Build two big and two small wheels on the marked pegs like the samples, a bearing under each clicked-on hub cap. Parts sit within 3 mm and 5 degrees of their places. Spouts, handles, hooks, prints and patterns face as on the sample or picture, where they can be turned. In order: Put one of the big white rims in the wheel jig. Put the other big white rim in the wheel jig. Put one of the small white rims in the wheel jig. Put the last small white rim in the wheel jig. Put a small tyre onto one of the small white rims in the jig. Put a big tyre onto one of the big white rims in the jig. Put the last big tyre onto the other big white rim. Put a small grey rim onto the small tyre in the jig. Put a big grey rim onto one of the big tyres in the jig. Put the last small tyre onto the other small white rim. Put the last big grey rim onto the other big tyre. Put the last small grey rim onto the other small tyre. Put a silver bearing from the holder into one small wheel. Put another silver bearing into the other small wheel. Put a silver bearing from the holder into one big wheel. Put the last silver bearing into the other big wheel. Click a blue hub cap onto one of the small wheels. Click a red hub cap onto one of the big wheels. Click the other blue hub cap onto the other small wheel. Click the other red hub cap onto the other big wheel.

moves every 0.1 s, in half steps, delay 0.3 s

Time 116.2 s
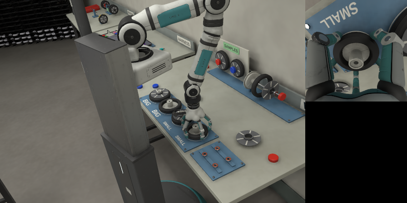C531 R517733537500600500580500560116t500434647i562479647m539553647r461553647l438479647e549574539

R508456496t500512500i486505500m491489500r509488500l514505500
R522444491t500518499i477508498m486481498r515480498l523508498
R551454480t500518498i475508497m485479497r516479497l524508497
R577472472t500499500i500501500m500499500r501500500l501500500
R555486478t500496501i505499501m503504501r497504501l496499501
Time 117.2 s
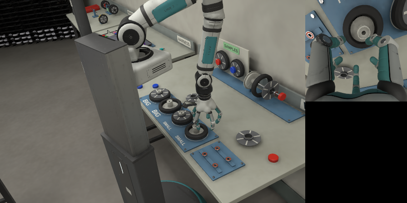C531 R531720532499600500580500560086t500447647i547485646m530541647r471540647l453485646e543556532

Rt500505500i496501500m498496500r502497500l504501500
Rt500504499i494502499m497495499r503495499l506502499
Rt500501500i500501500m500499500r500499500l500500501
R508498496t500502500i499500500m499500500r501500500l501500500
R520498491t500507498i490503497m494492497r506492497l509503497
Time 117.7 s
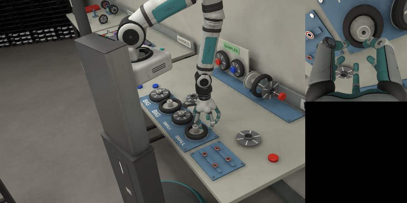C531 R531720532500600500580500560065t500459647i539487647m524532647r477532647l461487646e543556532

R538498485t500501500i500500501m500501500r500501500l501500500
R555498480i501500501
R573500474
R587500467
R595498465l499500500
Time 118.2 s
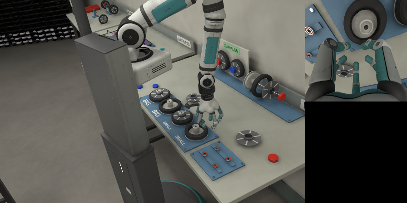C531 R536720530500600500580500560051t500465645i532490645m519527645r481527645l468489645e543555530

R599498465
R599500465
R597502465
R589506467
R579514470
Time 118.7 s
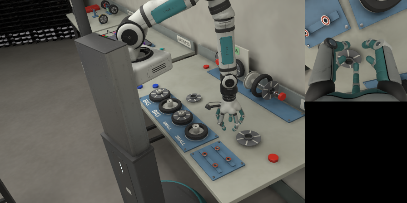C531 R560720522500600500580500560060t500462646i536489647m522531646r478531646l464488647e543557524

R561520478
R542526485
R522526491
R506520496
R500512500
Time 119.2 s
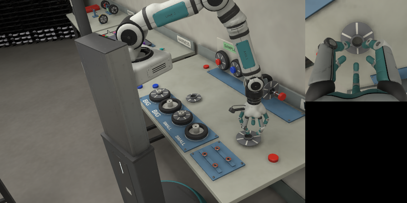C531 R584723514500600500580500560060t500462646i536489647m522531646r478531646l464488647e546566519

R498504500
hold
hold
hold
hold
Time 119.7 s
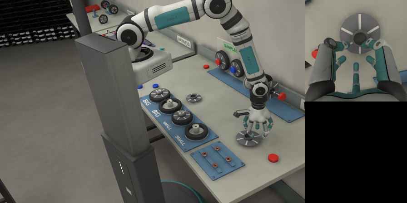C531 R587728512500600500580500560060t500462646i536489647m522531646r478531646l464488647e547572519

R496498502
R496498504
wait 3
B497504500
B490512500
R494496500 B485520500
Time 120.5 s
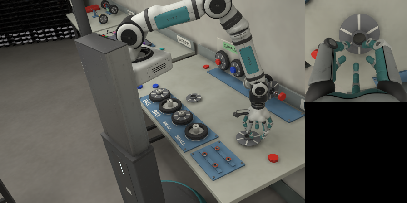C531 R587728513500600500580500560060t500462646i536489647m522531646r478531646l464488647e547572519

B485519500
B491511500
hold
hold
hold
